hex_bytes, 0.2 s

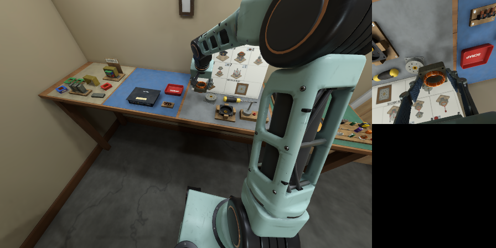R 85 420 621, 9 88 47, -98 0 20, 72. Base. Camera 522, 0 78 63, 100 0 0

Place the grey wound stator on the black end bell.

8876696C180980681A8D3800800800
